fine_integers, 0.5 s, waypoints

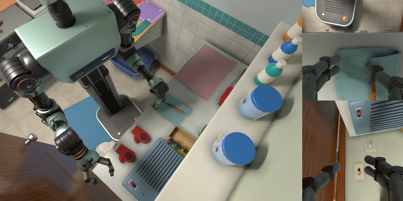R 511 -261 1211, 77 0 -64, 0 100 0, 45, tips 0 -32 145, 12 31 146, -12 30 146. L 331 231 904, 0 0 -100, -13 99 0, 46, tips 0 32 146, 12 -31 147, -12 -32 147. Base. Camera 617 -85 2033, -28 24 -93, 65 76 0
51091,-26068,121116,-2,22702,8,4527,0,-3200,14524,1152,3065,14647,-1151,3009,14638,33069,23147,90409,-2001,31348,54,4650,0,3201,14556,1152,-3094,14654,-1151,-3223,14672,0,0,0

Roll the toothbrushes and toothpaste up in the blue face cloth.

51083,-26063,121119,-3,22705,8,4537,0,-3209,14520,1151,3097,14679,-1152,3105,14609,32851,22858,88888,-2005,31344,45,3881,0,2884,14564,1152,-2818,14711,-1151,-2802,14684,-7,23,-3
